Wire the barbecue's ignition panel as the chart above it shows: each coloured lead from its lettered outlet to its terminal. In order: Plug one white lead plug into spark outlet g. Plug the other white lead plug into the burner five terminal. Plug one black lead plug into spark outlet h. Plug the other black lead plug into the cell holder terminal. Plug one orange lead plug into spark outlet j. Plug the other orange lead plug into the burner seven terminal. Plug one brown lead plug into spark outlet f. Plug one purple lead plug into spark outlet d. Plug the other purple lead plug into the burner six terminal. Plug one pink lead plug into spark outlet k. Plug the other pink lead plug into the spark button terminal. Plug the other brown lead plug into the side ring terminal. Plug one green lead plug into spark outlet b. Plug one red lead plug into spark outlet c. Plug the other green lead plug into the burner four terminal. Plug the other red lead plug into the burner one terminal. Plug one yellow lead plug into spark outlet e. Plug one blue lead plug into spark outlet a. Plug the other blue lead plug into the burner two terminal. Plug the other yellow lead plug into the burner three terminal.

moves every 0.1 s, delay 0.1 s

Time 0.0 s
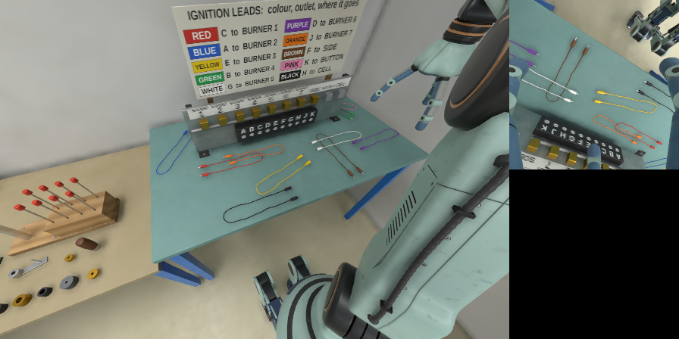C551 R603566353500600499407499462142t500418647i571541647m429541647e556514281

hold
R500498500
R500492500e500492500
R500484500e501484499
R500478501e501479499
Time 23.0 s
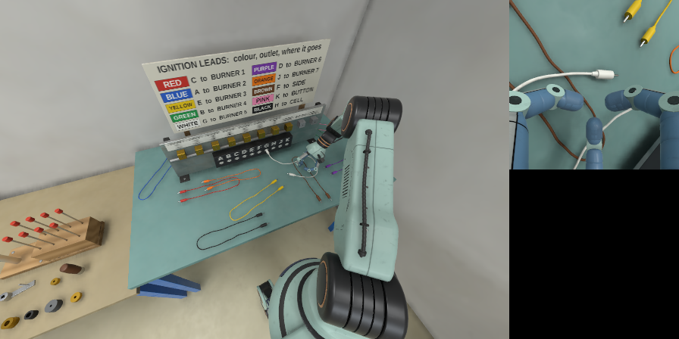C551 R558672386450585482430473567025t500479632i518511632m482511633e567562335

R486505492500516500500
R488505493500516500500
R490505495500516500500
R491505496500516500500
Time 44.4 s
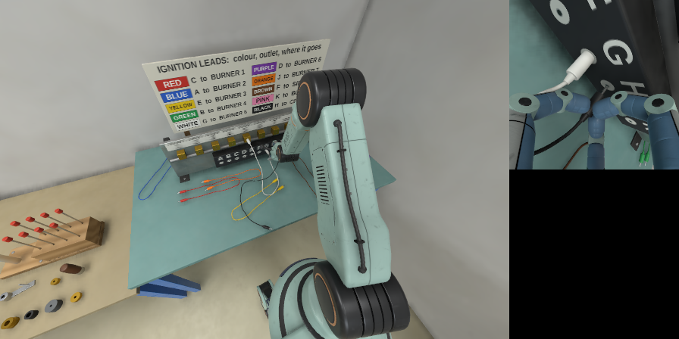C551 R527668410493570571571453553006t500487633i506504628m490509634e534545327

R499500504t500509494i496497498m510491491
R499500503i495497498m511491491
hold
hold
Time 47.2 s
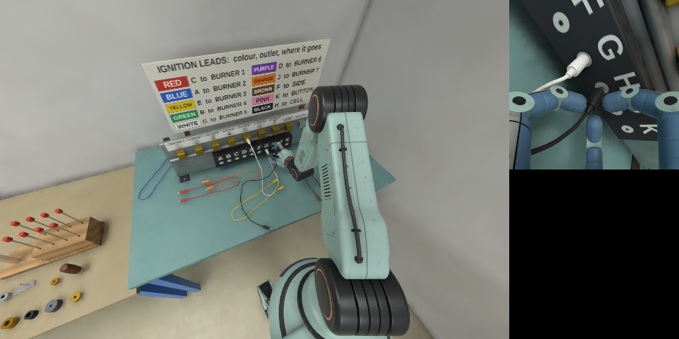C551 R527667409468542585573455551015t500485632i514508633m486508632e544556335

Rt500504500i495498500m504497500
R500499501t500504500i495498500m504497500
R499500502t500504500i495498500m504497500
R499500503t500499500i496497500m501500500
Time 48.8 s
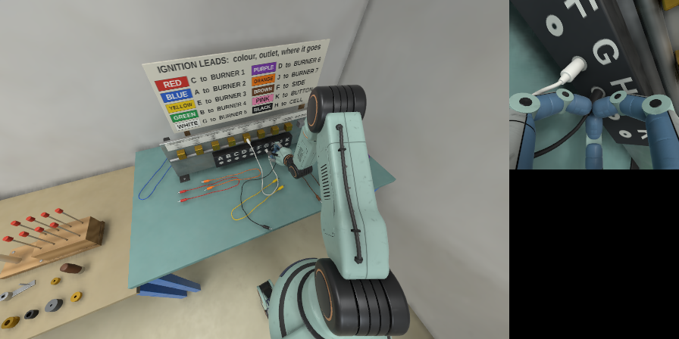C551 R526667412468543584573455551004t500488632i506504631m490506632e544556335

R500500500t500499500i501501500m499501500
R500500499i501500500m500500499
R501498497t500497500i503502500m498501500
R502495494t500499500i501500500m499500500
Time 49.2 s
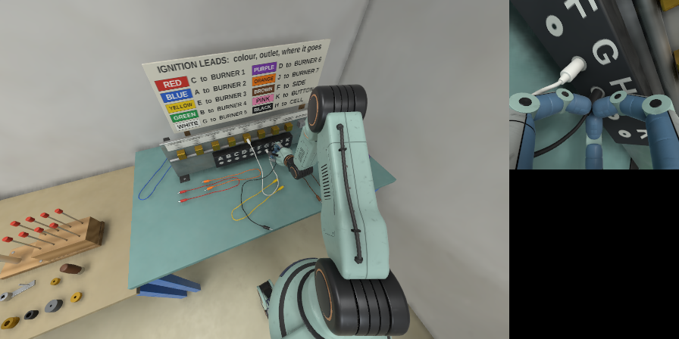C551 R527667411468542585573455551006t500487632i506504631m489506632e544555335

R504491488t500493500i508505500m493504500
R506487481499500499500i510506500m494504500
R504484468496499496500i509505501
R500484457492497491500t500497501
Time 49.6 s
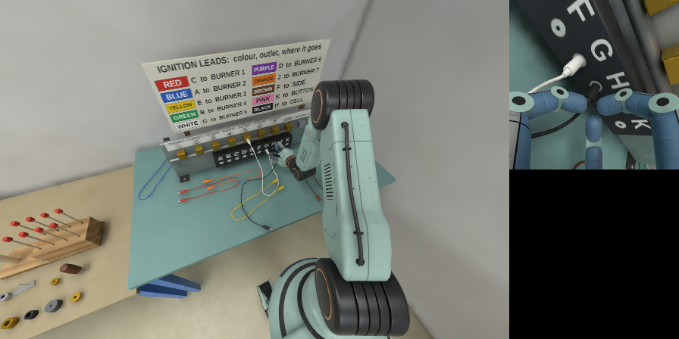C551 R529662404468544584573454551020t500481632i514508631m484509632e545548330

R495488454489494485500m499501501
R491493458487491481500
R490496462487488480500
R489497464488486480500
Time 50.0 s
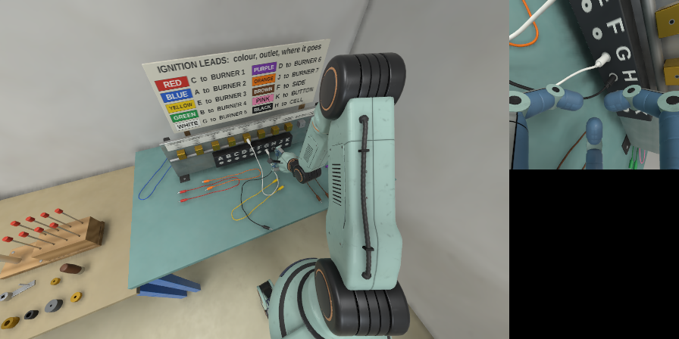C551 R526658385472563573555449566025t500479633i517510632m482511633e541532316

R488498465489486481500
R487499466489485481500
R487500468488484482500
R487500469488483482500
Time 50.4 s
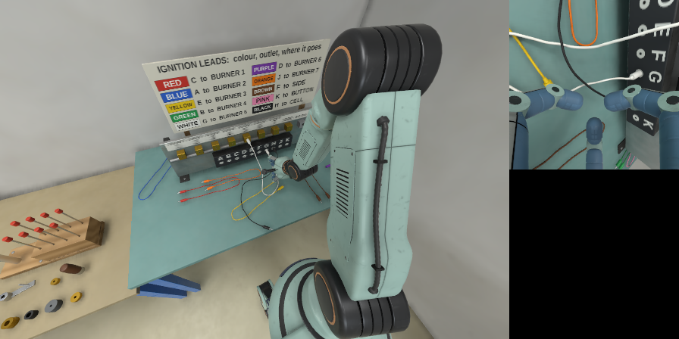C551 R522657369478580556524449582025t500479633i517510632m482511633e536524305

R487501469488482483500
R487502470489482484500
R487502471489482485500
R486503472488482485500
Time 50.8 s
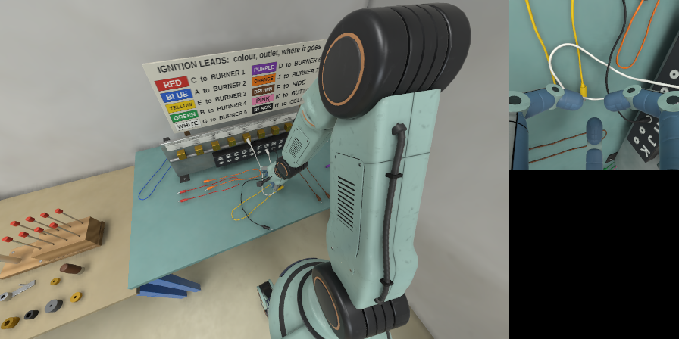C551 R517658356488592537490461592025t500479633i517510632m482511633e532520298

R487503472488481485500
R487504472488481486500
R486505473487481487500
R486505473486481487500
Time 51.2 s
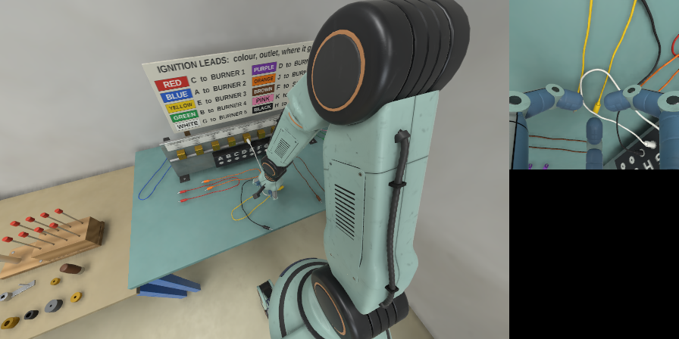C551 R512659343500598519458483589025t500479633i517510632m482511633e527520296

R487505475487481487500
R488506476487481487500
R488506476486481488500
R489506477486482488500
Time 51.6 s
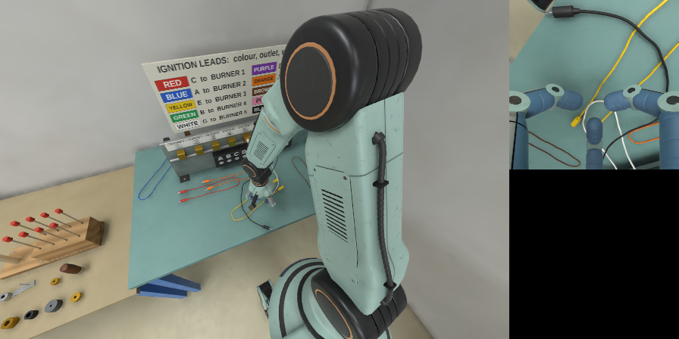C551 R507661332517599502433510574025t500479633i517510632m482511633e519523297

R489507478486482488500
R489509478486483487500
R489511478485483487500
R489514480485484488500
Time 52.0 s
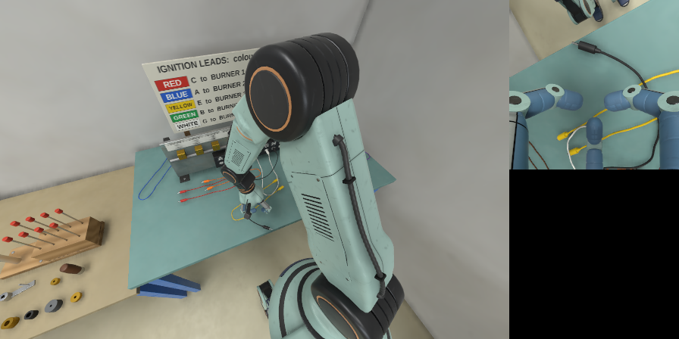C551 R503665322536593489421537549025t500479633i517510632m482511633e507530300

R491517484489488491500
R494519487493493494500
R497513493497497497500
hold
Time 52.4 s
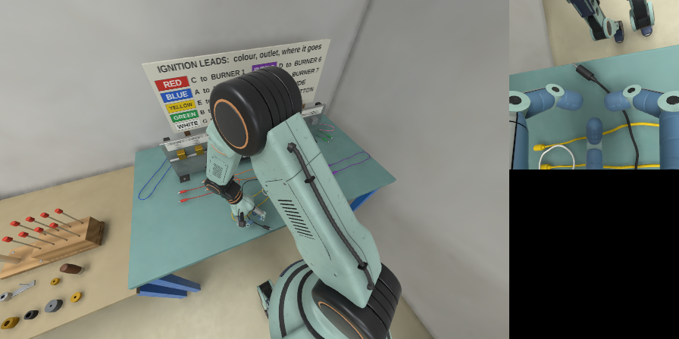C551 R500671315550585482420553530025t500479633i517510632m482511633e497539303

hold
hold
R515505495
R529511491500499500500
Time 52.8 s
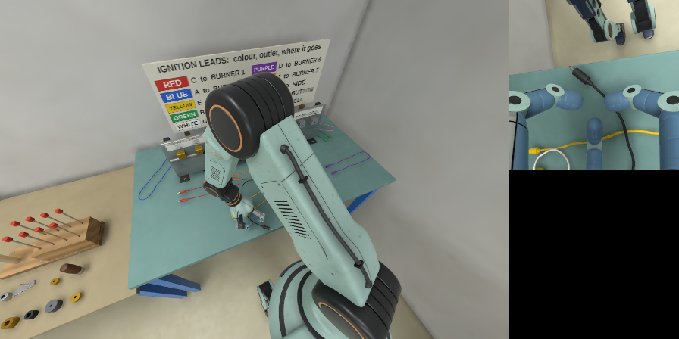C551 R501672315550585482420553529025t500479633i517510632m482511633e498539304

R528514491499498500500
R519514494
R510513497500499500500
R505512499
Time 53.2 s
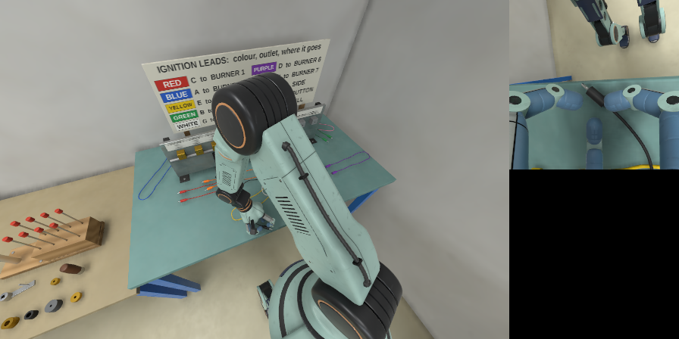C551 R511678311550585482420553527025t500479633i517510632m482511633e498541307

R502509499
R501506500t500502499i499500500m501499499
R500504500t500502500m501499500
R500503500t500506500i496498500m504497500
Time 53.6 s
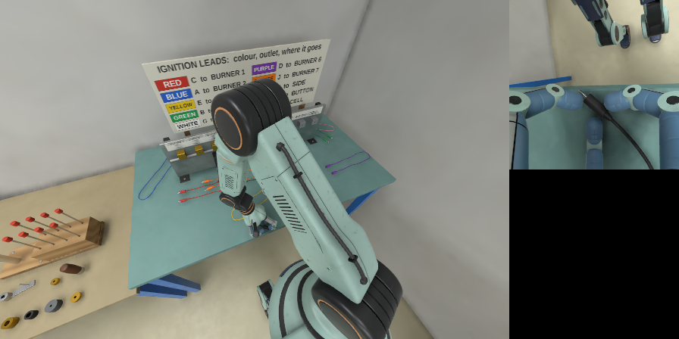C551 R512682311550585483420553527024t500480632i517510632m482510632e497543309

R500502500
R500503500t500504500i496498501m504498501
Rt500499500i496498500m505498500
R500502500i496498500m505498500
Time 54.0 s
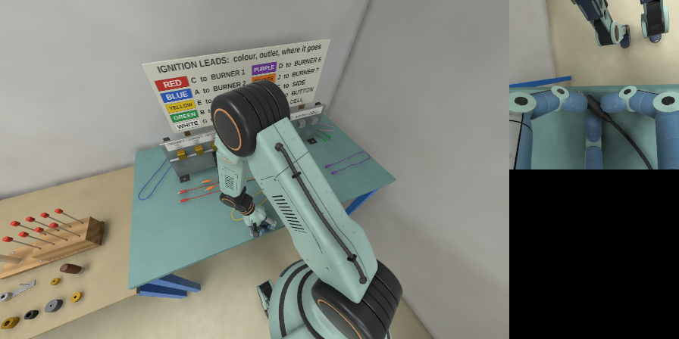C551 R512682311550585483420553527015t500484632i514507633m486507633e497544309

R500500500i499500500m501500500
R500496500t500503498i496499497m504499497
R501492500t500504498i495498496m505498496
R500489500t500505498i494497496m506498496
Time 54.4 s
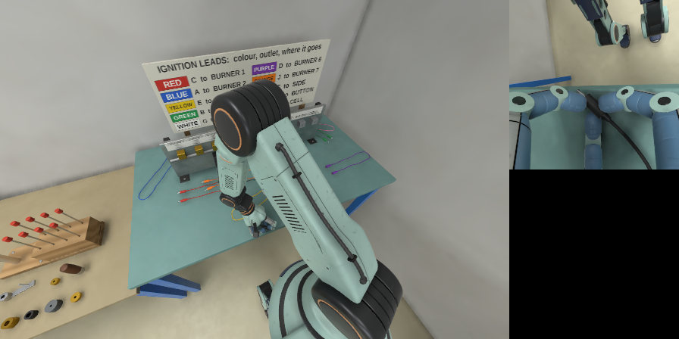C551 R512681311550585483420553527013t500484632i512506632m488506633e498542308

R500486500i493497496m507498496
R500484500m508497496
R501483500t500502499i492497495m508497495
R500484500t500502499i491497494m509497494
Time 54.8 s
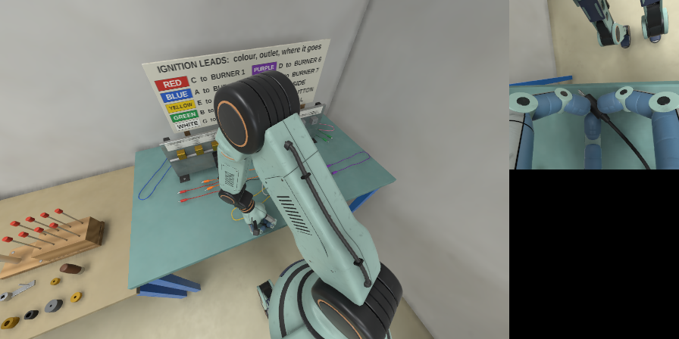C551 R512675311550585483419553527010t500487630i512505632m488505632e501537305

R500490500t500503499i490497494m510497494
Ri489497493m511497493
hold
hold
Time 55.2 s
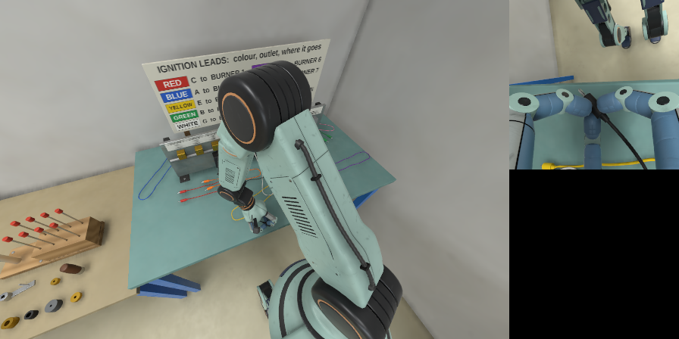C551 R512671311550585483419553527008t500489629i512505632m488505632e502535303

R503491504502497503500t500501500m511497492
R508483509503493506500
R515481515503486508500i489497492
R520482523504480511500
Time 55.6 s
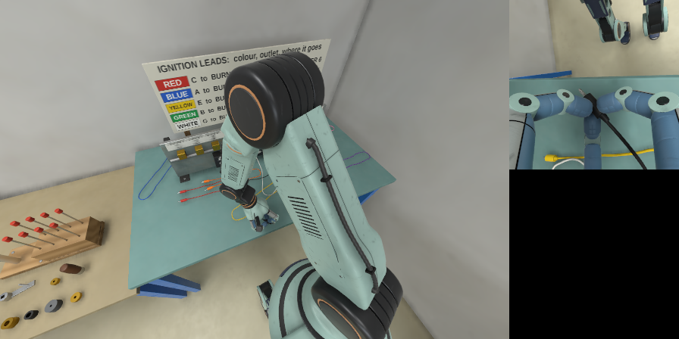C551 R514667314546588489415547522008t500489629i512505632m488505632e509528299

R525482529505477512500i488497492m512498492
R529483533506477511500
R533485538508476510500t500500501
R535485542509476508500i488498493
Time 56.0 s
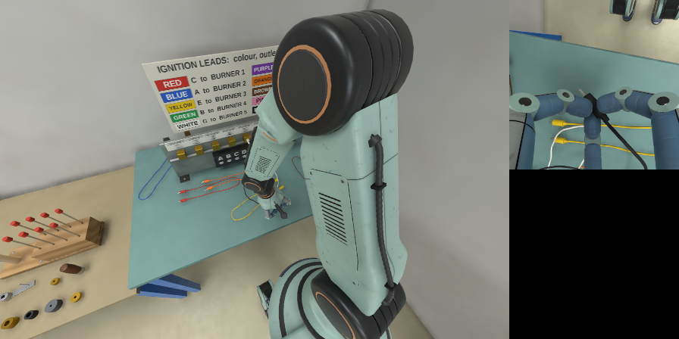C551 R525660328529595509405530494008t500489629i512505632m488505632e526518293

R536486544508476506500
R538486546509475505500i488498492
R538487547509474503500
R537487547509474501500
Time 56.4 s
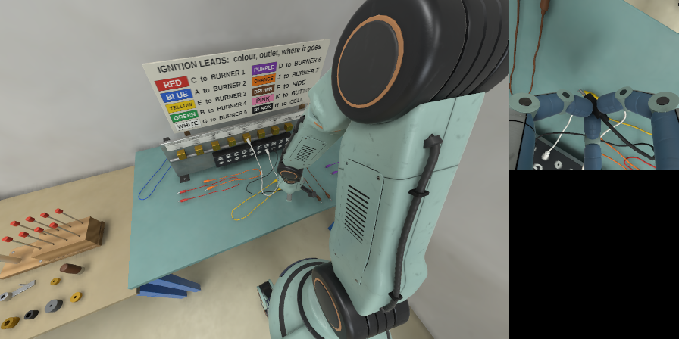C551 R540654347513595528410523463008t500489629i512505632m488505632e538516292

R536487547509475499500m512499492
R535488547509475498500t500499501
R534488547509474497500
R533489545509475496500
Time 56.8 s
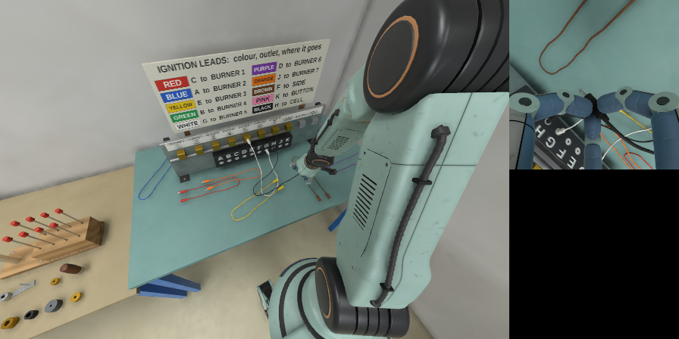C551 R555650367499591542430529435008t500489630i512505632m488505632e548519298

R531490544508475495500
R529491543508475495500
R528492542508475494500
R528493542508475493500t500499502
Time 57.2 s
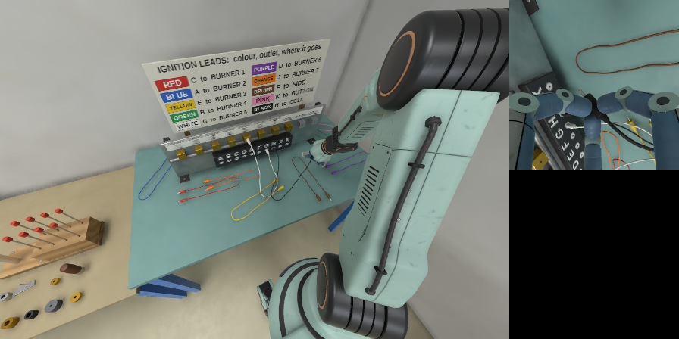C551 R567646386487586549461542418009t500488630i512505632m488505632e557524306

R526494542508476492500
R525495542508476492500i487498491
R523495542508476491500t500500501
R521495544509477491500
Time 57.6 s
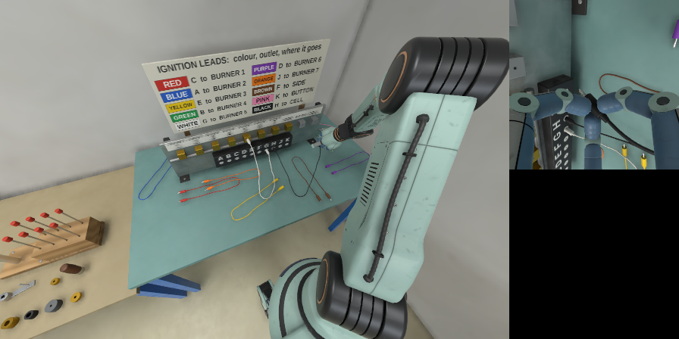C551 R578644404478582552499553415009t500488631i512506632m488505632e566533315

R519496549510483491500
R516498551509489493500
R507499545508494496500m513499491
R500500534507497498500
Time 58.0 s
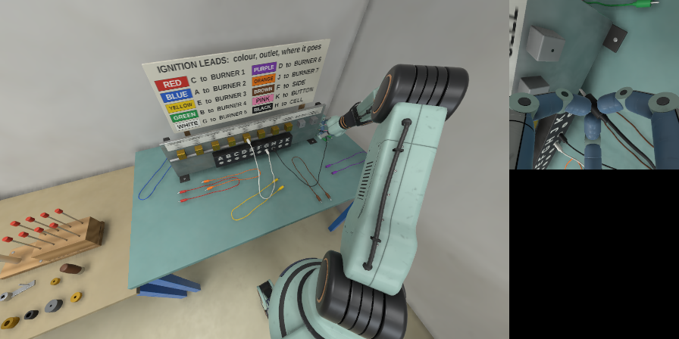C551 R586643424474579556525561425009t500488631i512506632m488505632e571546324

R498500518
R499500506
hold
Ri487498491
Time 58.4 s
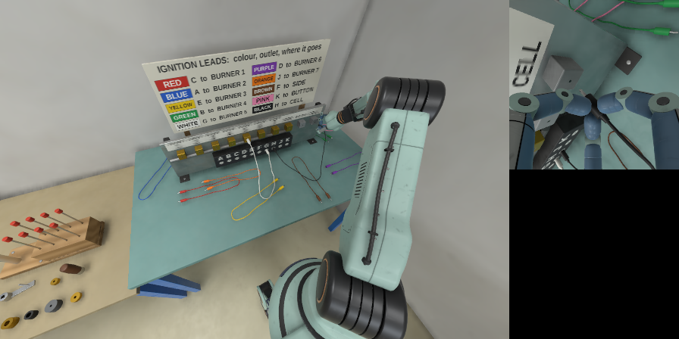C551 R585643431474576559527564428009t500488631i512506632m488505632e571549326

R499500501501500500500t500499501
R496501504502500500500
R494502508503500500500
R495502508
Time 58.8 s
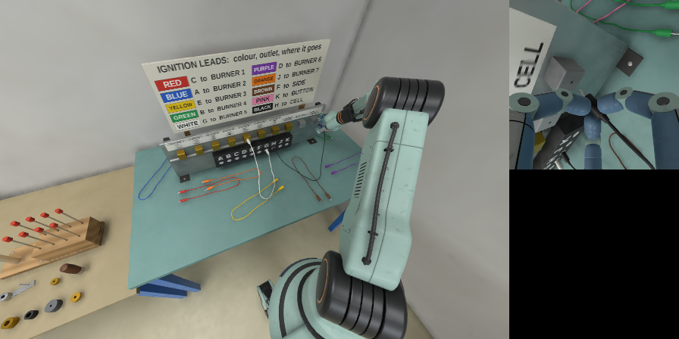C551 R584643432474575561526566430010t500487631i512506632m488505632e571549327

R497500506
R498499504
R498500504
R498500504
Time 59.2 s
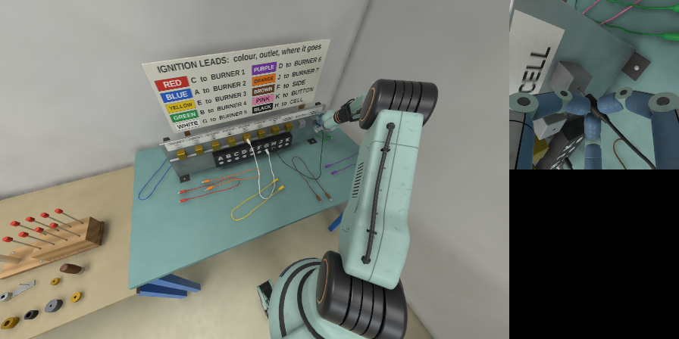C551 R583643435474575561527567430010t500487631i512506632m488505632e570551328

R498500504
R499500503m513499492
hold
hold
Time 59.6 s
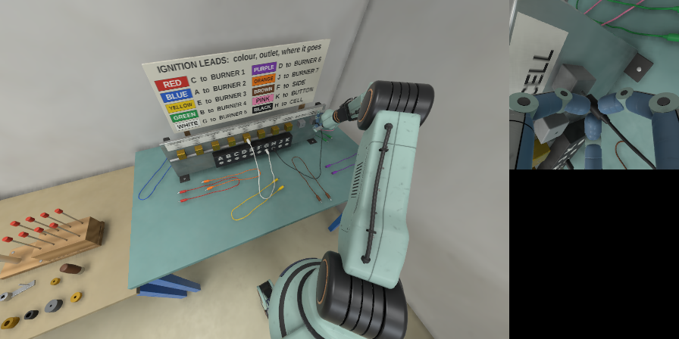C551 R582643436474575561527567430011t500487632i512507632m488506632e570551329

R499500503501500501500
R498500506502500501500t500501500
R498499506t500504496i490494493m510495493
R498499505
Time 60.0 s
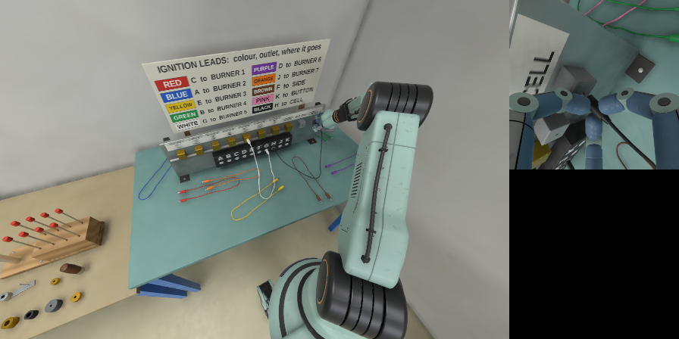C551 R582643437473573562526568431011t500487632i512507632m488507632e570552329

Rt500503497
Rt500501500i492496495m508496495
Rt500499501i497499499m503499499
Rt500498501i501501500m499501500
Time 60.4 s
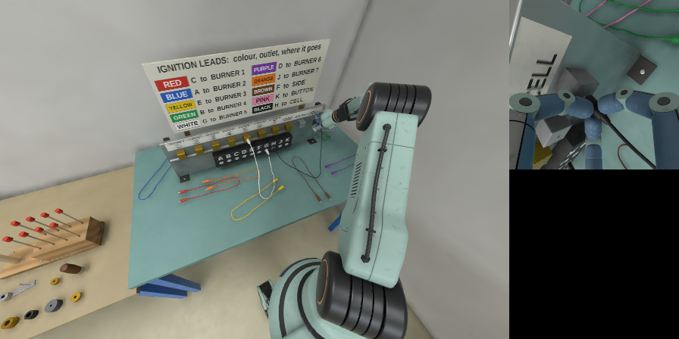C551 R582643438473573562526568431008t500490628i512506632m488506632e570552329

R499500502t500496501i502502500m498502500
R500501500502500501500
R501501496507500503500
R502500493513501504500i501501500
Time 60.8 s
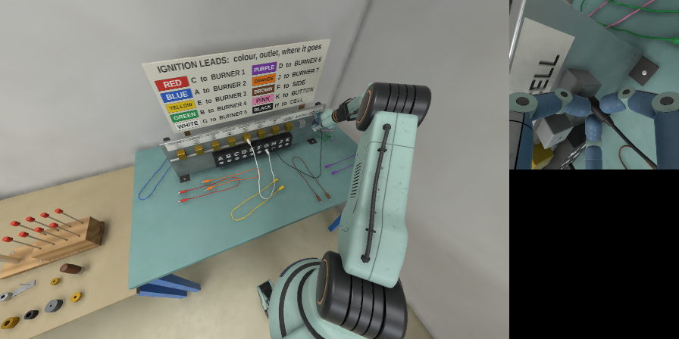C551 R582643438472571564525570433014t500486630i514508632m486508632e571552328

R502500492515501505500
R502501493516501505500
R503502494516501505500
R504501494516501505500t500499501m499500500
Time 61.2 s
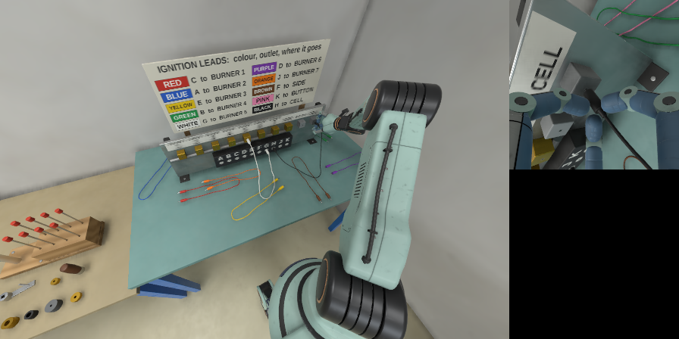C551 R583643435469553579519585450015t500486629i515508632m486508632e574551327

R502500497510501503500t500498502
R501500499504500501500t500497503i500500501m499501501
hold
hold
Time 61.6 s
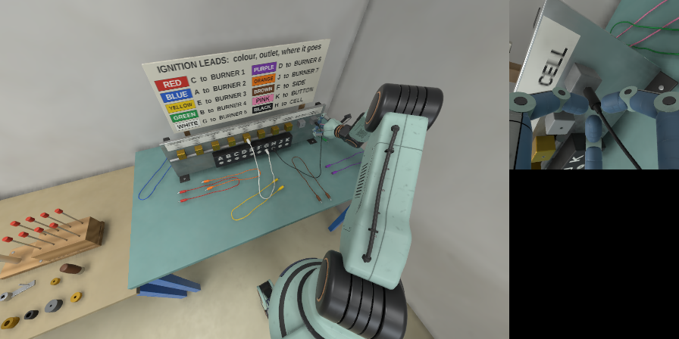C551 R583643434468542585515591461017t500484632i515509632m485508632e575553328

Rt500505500i496498500m504498500
Rt500505500
Rt500505500i495497500m505497500
Rt500504500i496497500m505497500
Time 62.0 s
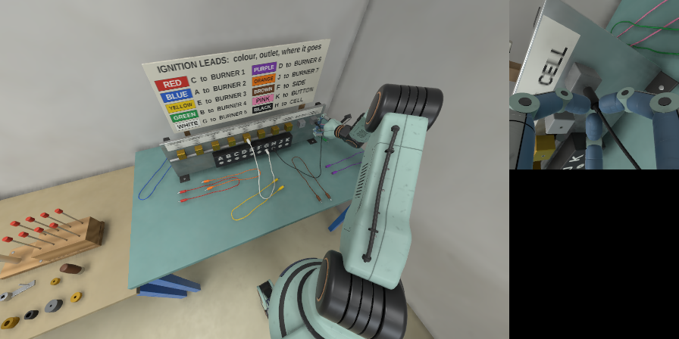C551 R583643434468542585515591461009t500488632i511507633m489507633e575553328

R500499501t500504500i496497500m505497500
R499499502t500504500i495497500m505497500
R499500503t500501500i499500499m501499499
R498500504t500504497i493497495m506496495
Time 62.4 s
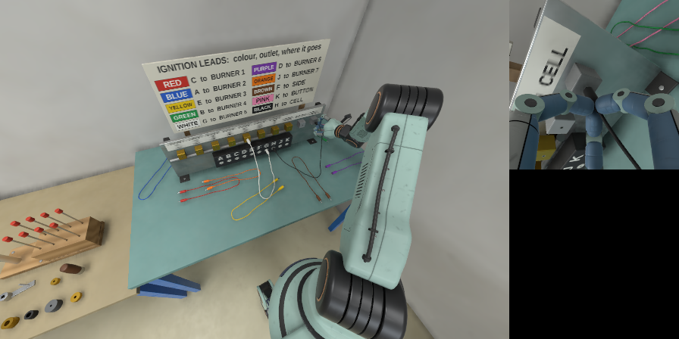C551 R583642434468542585515591461004t500491633i509505634m491505634e575553328

R497500506i493496495m507496495
R497500507
R496500508t500504498
R496500509t500505497i492495495m508495495
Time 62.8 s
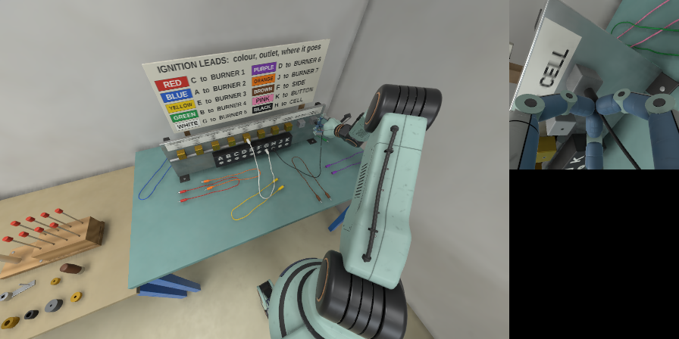C551 R583642435468542585515591461004t500492632i509506633m491506633e575553328

R496500510i491495495m509494495
R496501509i490494494m510494494
R496500510t500506496i490494493m510493493
Ri489493493m511493493
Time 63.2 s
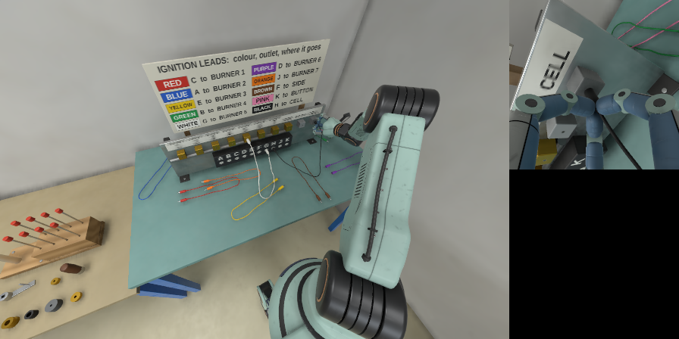C551 R583642437468542585515591460004t500492632i509506633m491506633e574554329

hold
Rt500507496i488492492m513492492
Rt500507495i487491491m513491491
hold
R497501505t500503497i491494494m509494494
R499501501t500497500i498498498m502498498
R499500499t500489501i506503500m494503500
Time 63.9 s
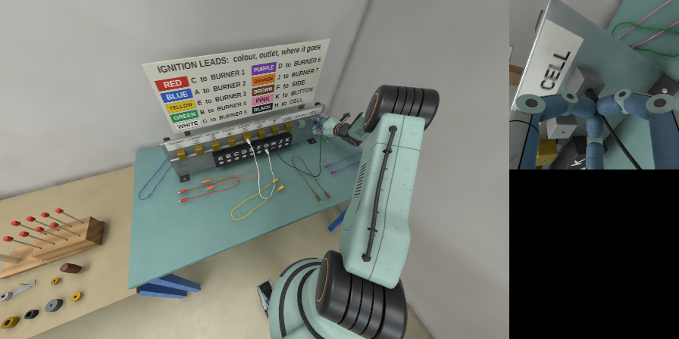C551 R583642436468542585515591461004t500492632i509506633m491506633e574553328

R499499499t500492501i505502500m495502500
R501497497t500491501i508505501m492505501
R503495494
R505491488t500496500m496502500
